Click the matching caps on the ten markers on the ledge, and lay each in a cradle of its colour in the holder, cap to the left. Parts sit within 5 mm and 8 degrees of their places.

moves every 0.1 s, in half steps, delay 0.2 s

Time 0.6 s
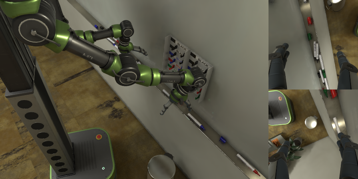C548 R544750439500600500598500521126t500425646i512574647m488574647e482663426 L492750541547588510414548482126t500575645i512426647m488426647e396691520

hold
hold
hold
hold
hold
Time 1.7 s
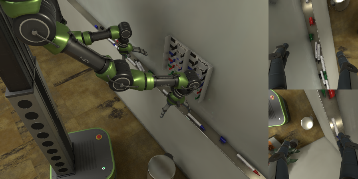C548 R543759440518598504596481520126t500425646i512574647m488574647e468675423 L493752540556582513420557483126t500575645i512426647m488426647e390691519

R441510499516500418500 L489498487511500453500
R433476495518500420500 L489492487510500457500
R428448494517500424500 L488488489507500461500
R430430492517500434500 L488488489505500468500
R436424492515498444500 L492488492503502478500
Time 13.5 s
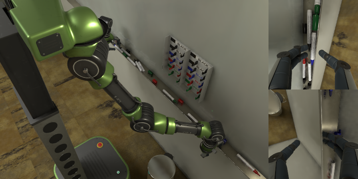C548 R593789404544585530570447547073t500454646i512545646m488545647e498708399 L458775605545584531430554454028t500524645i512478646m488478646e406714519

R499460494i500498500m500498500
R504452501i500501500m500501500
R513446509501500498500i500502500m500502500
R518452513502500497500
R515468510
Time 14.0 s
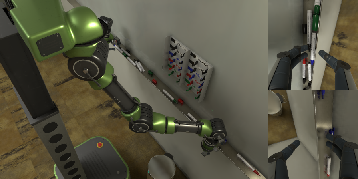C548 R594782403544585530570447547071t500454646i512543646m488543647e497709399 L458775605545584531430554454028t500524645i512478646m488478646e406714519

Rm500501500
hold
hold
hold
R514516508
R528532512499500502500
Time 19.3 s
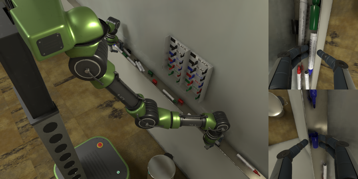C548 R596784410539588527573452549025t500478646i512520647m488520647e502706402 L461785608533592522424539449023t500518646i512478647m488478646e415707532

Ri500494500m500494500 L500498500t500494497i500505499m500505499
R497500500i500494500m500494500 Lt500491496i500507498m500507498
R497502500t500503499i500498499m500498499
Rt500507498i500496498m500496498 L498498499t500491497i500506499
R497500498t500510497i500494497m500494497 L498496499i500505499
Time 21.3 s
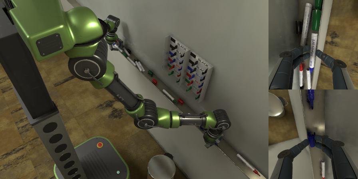C548 R595781410539588527573453549013t500481645i512512646m488512646e501706402 L461781608533592522424539449011t500513644i512485645m488485645e414708531

R493492507500496497500 L503492495502504497500
R477470526500486490500 L509474480509514494500
R456450549502474480500 L519458459518528488500
R432440572502462470500 L528454436529542483500
R415440587502454462500 L535458419538552480500
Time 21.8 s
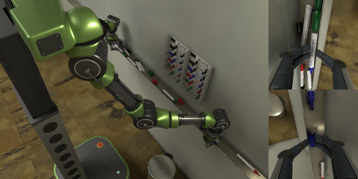C548 R593777413541586529568449554013t500481645i512512646m488512646e496710403 L463778605537590523422543455011t500513644i512485645m488485645e412710526

R407444598503450458500 L541466407545558478500
R404448606503448453500 L547472401549562476500
R403452610503446451500 L551476399553562473500
R404454613501448450500 L556480400556562473500
R405456614501450450500 L558482399557560474500
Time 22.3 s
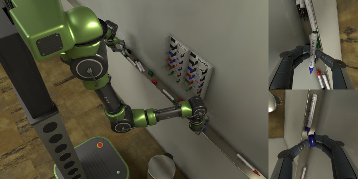C548 R577766432551574544533436569013t500481645i512512646m488512646e467718403 L471771589558576528420561499011t500513644i512485645m488485646e400718502

R405456614500452448500 L561484399560558474500
R407458616500452448500 L564486398561556472500
R409458617501454447500 L567490398561552472500
R410460618501456447500 L567490401562550470500t500495499i500505499m500505498
R411462616501458447500 L568492403561546472500
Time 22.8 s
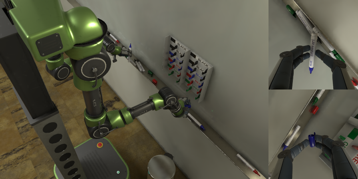C548 R556756459556552564478435573013t500481645i512512646m488512646e445718396 L486767566584549524448560560011t500513644i512485645m488485646e384718485

R416466612502462448500 L564494413556540473500
R420468610503466451500 L558496421549532476500
R424470608502468452500 L551500433542528478500
R426470609502470452500 L547502440537524482500
R428472606502470452500 L544502448534520482500
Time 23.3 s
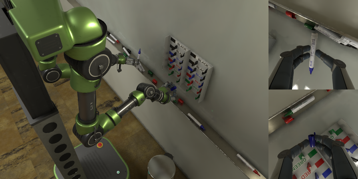C548 R541749481553534578441449563013t500481645i512512646m488512646e442717387 L498765550595526515475539589011t500513645i512485646m488485645e378717484

R428474606503472453500 L543502449533518484500
R430474607503474453500 L544502451534518482500
R428476613503476451500 L547504447535518481500
R429478616504476449500 L548508448537518479500
R436488609505480455500 L543518452531514480500
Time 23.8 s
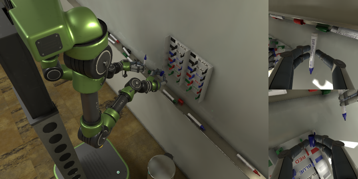C548 R527743504545517587417473548013t500481645i512512646m488512646e449718389 L507766538599512506492517598011t500513645i512485646m488485645e383718488

R451500595504484463500 L536526462523512484500
R468514573503488475500 L523536474514508490500
R481522552501492484500 L511538488
R490520528501496491500 L503528495
L498514499
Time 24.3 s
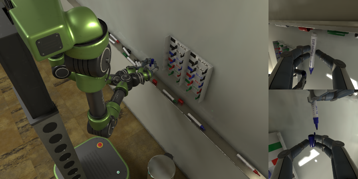C548 R516742526537503593407497537013t500481645i512512646m488512646e455719401 L515771530600500499501500600011t500513645i512485646m488485645e394719493

hold
Rt500506498i500494498m500494498
hold
R500498500 Lt500494498i500506498m500506498
hold
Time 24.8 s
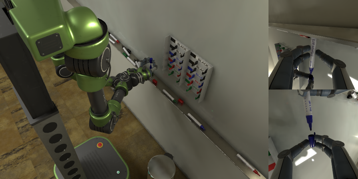C548 R515744528536502593407500536013t500481645i512511646m488512646e455719403 L515774530600500498502499600011t500513645i512485646m488485645e396719493

hold
R501498498
hold
hold
hold
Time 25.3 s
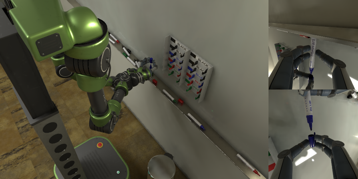C548 R516744528536502593407500536013t500481645i512511646m488512646e455719403 L515774530600500498502499600011t500513645i512485646m488486645e396719493

R498512499503500500500 L497502500502500504500
R497526498507498497500
R497536498 L496502499502500504500
R498536496
R500534497 L496504499500500503500
R500532497
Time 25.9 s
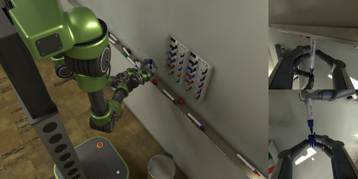C548 R515749528535499594406500535013t500481645i512511646m488512646e456719405 L515774530600501498502498600011t500514645i512485646m488486645e395719493

R500526500
R500522500
R498516499
hold
hold
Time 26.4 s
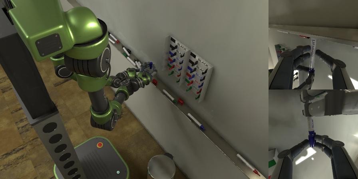C548 R515754528535499594406500535013t500481645i512512646m488511646e457719407 L515774530600502498502498600011t500514645i512485646m488486645e395719493

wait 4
R500500497
hold
hold
Rt500503499i500497499m500497499 Lt500489496i500510496m500509497
Rt500499500i500499500m500499500 Lt500484493i500514494m500512495
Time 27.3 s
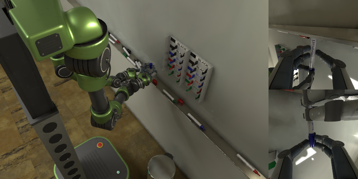C548 R515755528535499594406500535013t500481645i512512646m488511646e457719407 L515774530600502498502498600011t500514645i512485646m488486645e395719493

Rt500498500i500502500m500502500 Lt500484493m500513495
Rt500497500i500503500m500503500 Lt500484493i500514494
Rt500497500i500504500m500504500
Rt500498500
Rt500501500
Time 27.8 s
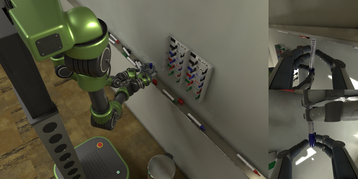C548 R515755528535499593407500535019t500478645i512515647m488514646e457719407 L515774530600502498502498600010t500513645i512486645m488486645e395719493

Ri500505500m500505500
R498496499m500505500
R498492499t500500501
R498482499
R498466499
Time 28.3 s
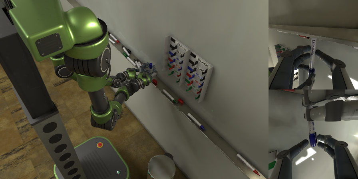C548 R515754528535499593407500535024t500479645i512520647m488520646e456719407 L515774531600502498502498600010t500513645i512486645m488486645e395719493

R498454499m500501500
R498450499
R512460496
R536476491
R547490489498502499500
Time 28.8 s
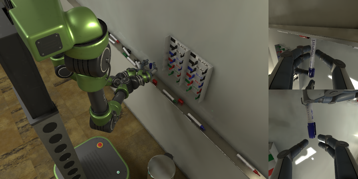C548 R516747528535499594406500535025t500478646i512521647m488521646e456719404 L515774530600502498502498600010t500513645i512486645m488486645e395719493

R536500491
R515508496
R502516497500500500500
R498520499
R498522499
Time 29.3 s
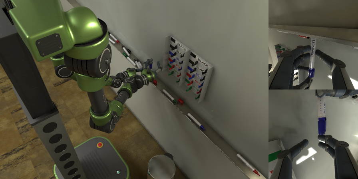C548 R522747526536500593407500536025t500478646i512521647m488521646e456719404 L515774530600502498502498600010t500513645i512486645m488486645e395719493

R498528499
R500534497
R498536496i500501500
hold
hold
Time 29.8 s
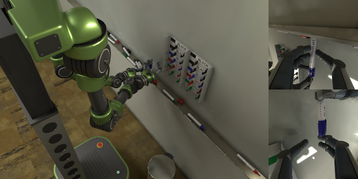C548 R522748527536497593407498536026t500478646i512521646m488521646e457719406 L515774530600502498502498600009t500513645i512486645m488487645e396719493

hold
R494512484t500496500i500505500m500504500
R491494467491500499500t500490500i500512500m500510500
R491486443491502506500t500490500i500514500 L501498498
R498484423491506516500i500513500 L503492500
R516492401493514534500 L503480495496498499500
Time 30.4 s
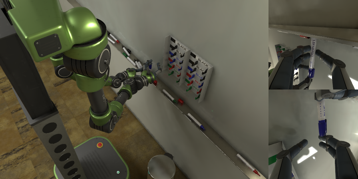C548 R521747523536501593407497536041t500471646i512529646m488528647e455719401 L514774530600502498502498600009t500513645i512486645m488486645e395719493

R531504385492524550500i500499500 L502462487491496499500
R548518375495532567500i500496500 L504440473478490497500
R559528373496538575500 L509426460466486496500
R565534379501542579500i500497500 L516418445452482491500
R566536388503544576500 L520416436444480490500
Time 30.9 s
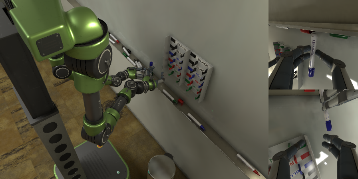C548 R528749499548520585421467552047t500468646i512533646m488531647e447717386 L516766527600501503497508600009t500513645i512486645m488486645e389719491

R567538393507548573500 L524414427434476486500
R573542392507552573500 L530406419424474483500
R580544390508558576500 L536404410416472478500
R582548389508562576500 L541402407412472472500
R585550393506566575500 L548404407414472466500
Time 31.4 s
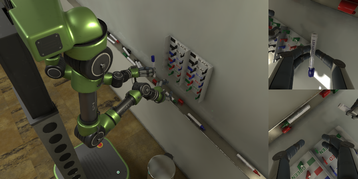C548 R544758475557545568471433569046t500468646i512531646m488531647e443718390 L521747513598496521484554583009t500513645i512486645m488486645e386719493

R588554395504568574500 L553406410414474462500
R588552403502570570500 L556412417421474459500
R586552409503568566500 L554420426427476458500
R575546421501562557500 L550432435437480461500
R563540432501554547500 L542444447446484465500
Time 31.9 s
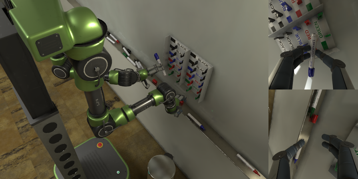C548 R562770453554573543541433562046t500468646i512531646m488531647e461719404 L532728495589491544492594533009t500513645i512486645m488486645e401719490

R543526452499538533500 L528460463462488474500
R521512473497522518500 L514476480
hold
hold
hold
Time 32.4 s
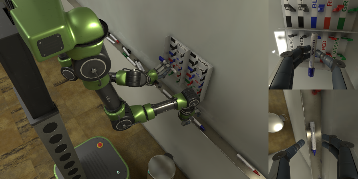C548 R571776443545584531569445547046t500468646i512531646m488531647e475716408 L538720488584490554507599508009t500513645i512486645m488486645e409717486

hold
hold
hold
R499500502
R498498503 L498498503
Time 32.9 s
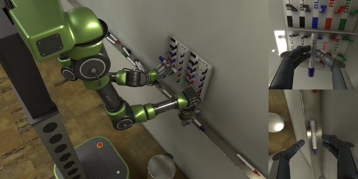C548 R571776443545584530569446547046t500468646i512531646m488531647e476716408 L538720488584490554507599508009t500513645i512486645m488486645e409717486

hold
hold
hold
L500500503
L514498512497500498500
L530498523495500497500
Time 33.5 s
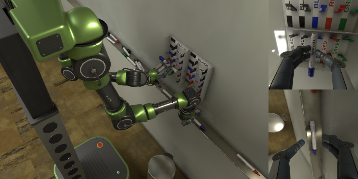C548 R571776443545584530569446547046t500468646i512531646m488531647e476716408 L538720488584490554507599508009t500513645i512486645m488486645e409717486

L540498530
L540500530
L530502523
L519506515
L509512509
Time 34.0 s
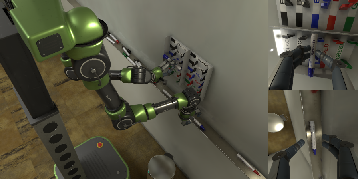C548 R571776443545584530569446547046t500468646i512531646m488531647e476716408 L546720493583490554509599506009t500513645i512486645m488486645e415716486

L502516504t500488495i500511495m500510496
L499514502t500496499i500504499m500504499
L497508500t500501500i500499500m500499500
Lt500502500i500498500m500498500
Lt500503500i500497500m500497500
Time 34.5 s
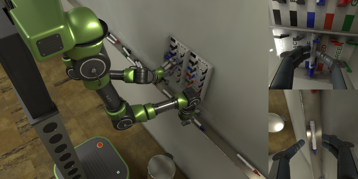C548 R571776443545584530569446547046t500468646i512531646m488531647e476716408 L547723494584489554509599506011t500514645i512485646m488485645e416716486

Lt500504500i500496500m500496500
hold
Lt500504499i500499500
Lt500503500i500499501m500499501
Lt500503500m500499501
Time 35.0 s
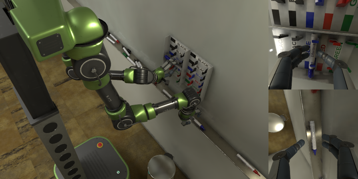C548 R571776443545584530569446547046t500468646i512531646m488531647e476716408 L547723494584490554509599506021t500519645i512481646m488481645e416716486

Li500499501
L496498499
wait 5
L484500491
L471498482
L451498468
R497498500 L436498470t500504500i500496500m500495500
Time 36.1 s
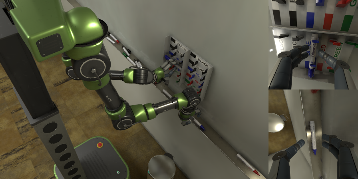C548 R571776443545584530569446547046t500468646i512531646m488531647e476716408 L545723493584490554509599506024t500521645i512480647m488480646e414716486

L419508507494498508500t500507500i500493500m500493500
L407520559489498516500
L400530598484498523500
L395534615483500525500
L396536617484500523500
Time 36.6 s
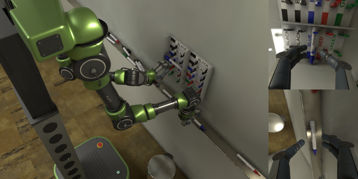C548 R571776443545584530569446547046t500468646i512531646m488531647e476716408 L532725495584497555503600502037t500528645i512474647m488474646e400719490

L397536616484500523500
L400538615485498521500
L401540616486498520500
L403542618487498518500
L405544619487498518500
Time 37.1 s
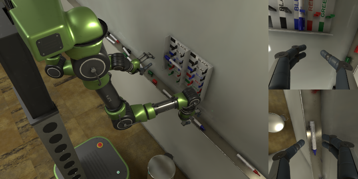C548 R571776443545584530569446547046t500468646i512531646m488531647e476716408 L511733520583517554485598491038t500528645i512473647m488473646e380718492

L406544620486498520500
L409546619485498521500
L409548619484498523500
L411548621486498524500
L411550621484498526500
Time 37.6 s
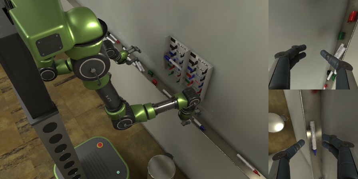C548 R571776443545584530569446547046t500468646i512531646m488531647e476716408 L490744548578536551470593480038t500528645i512473647m488473646e375717483

L412550622483498527500
L414552623481498528500
L416552624481498528500
L417554625481498528500
L420554625481498531500
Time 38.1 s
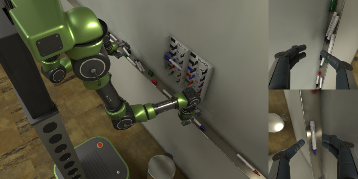C548 R571776443545584530569446547046t500468646i512531646m488531647e476716408 L474755571570554546455584470038t500528645i512473647m488473646e388719486

L426552619481500531500
L431548613482500529500
L440542597486498524500
L449536579488498521500
L467522548
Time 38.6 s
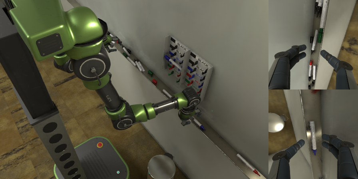C548 R571776443545584530569446547046t500468646i512531646m488531647e476716408 L457767598556574536438567459038t500528645i512473647m488473646e399717507

L482510522
hold
hold
hold
hold
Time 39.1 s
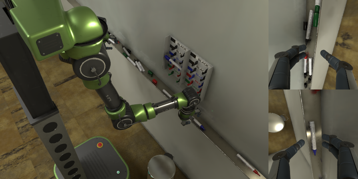C548 R571776443545584530569446547046t500468646i512531646m488531647e476716408 L453771604552578534435562456038t500528645i512473647m488473646e401716513

L500498500
hold
L501498498
hold
hold
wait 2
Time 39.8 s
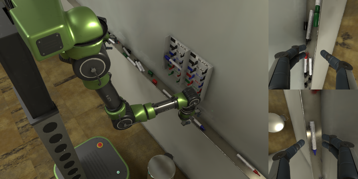C548 R571776443545584530569446547046t500468646i512531646m488531647e476716408 L453771604552578534435562456038t500528645i512473647m488473646e401716513

R502506501497500508500
R506514502492500514500
R509518504488502521500
R509522504485502521500
R508524506
R507526505494500508500
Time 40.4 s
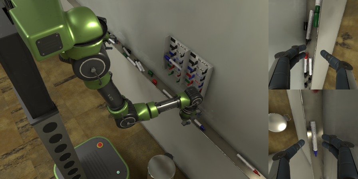C548 R572779444538588526574453549046t500468646i512531646m488531647e483714411 L453771604552578534435562456038t500528645i512473647m488473646e401716513

R503528502
R502526501t500505500i500496500m500496500
R500520500i500495500m500495500
R498512499t500506500i500495500m500495500
R497504498t500506500i500495500m500495500
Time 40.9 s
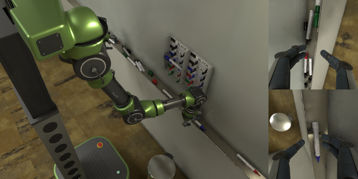C548 R573784445534591523576459551043t500470646i512530646m488529647e487712412 L453771604552578534435562456038t500528645i512473647m488473646e401716513

R495498497t500506500i500495500m500495500
Rt500506500i500495500m500495500
R495498497499500502500t500506500i500495500m500495500
R497498498t500506500i500495500m500495500
R498498499t500506500i500495500m500494500
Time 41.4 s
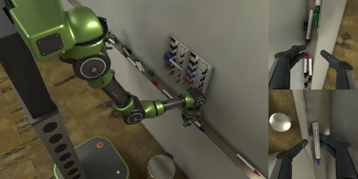C548 R573785445534591523576459551028t500479646i512523647m488524647e487713412 L453771604552578534435562456038t500528645i512473647m488473646e401716513

Rt500501500i500494500m500494500
Rt500500499i500494499m500493499
R500500497i500493499m500492499
Ri500493499
Rm500493499
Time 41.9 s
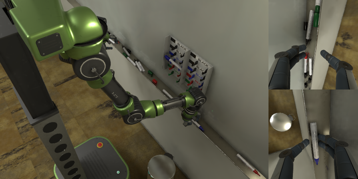C548 R572785445534591523576460551023t500480646i512520647m488521648e487713412 L453771604552578534435562456038t500528645i512473647m488473646e401716513

R495502497i500494499m500493499
R495498497i500494499m500493499
R497494498i500494499m500493499
R497492498t500501500i500494500m500493499
R498490496i500499500m500493499
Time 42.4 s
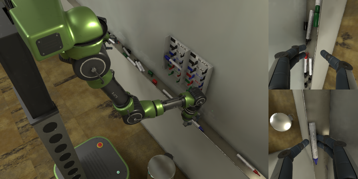C548 R572784444534591523576460551017t500480646i512514647m488515647e486713412 L453771604552578534435562456038t500528645i512473647m488473646e401716513

R498486496t500504499i500498499m500498499
R497484498t500508498i500496498m500496498
R500482500501500498500t500510496i500493497m500494497
R502480501503500495500t500508497m500493497
R504476501507500490500t500508497i500493498m500493498
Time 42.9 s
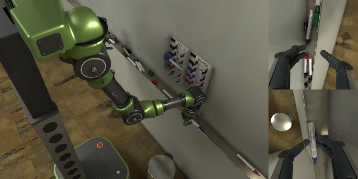C548 R572782444533592522576460551013t500483645i512513647m488513647e486713412 L453771604552578534435562456038t500528645i512473647m488473646e401716513

R504474501509500487500i500494498
R500480500508500489500
hold
hold
hold
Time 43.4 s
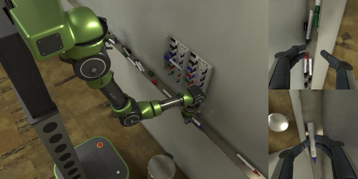C548 R573777445539588527573452549011t500484645i512512646m488512647e482714410 L453771604552578534435562456038t500528645i512473647m488473646e401716513

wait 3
R500498497
hold
hold
R500488497
R500480497
hold
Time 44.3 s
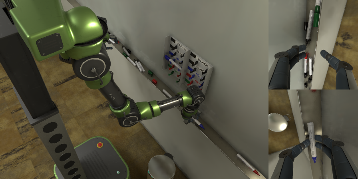C548 R573777444540588527573452549011t500484645i512512646m488512647e482714410 L453771604552578534435562456038t500528645i512473647m488473646e401716513

R498490499
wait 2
R498498499
hold
B500503500
B500511500
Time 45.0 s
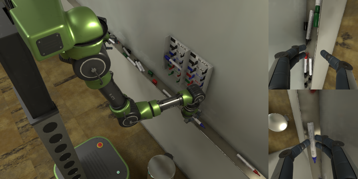C548 R573775444540588527573452549011t500484645i512512646m488512647e482715410 L453771604552578534435562456038t500528645i512473647m488473646e401716513

B500523500
B500535499
B500546499
B499555499
B499561500
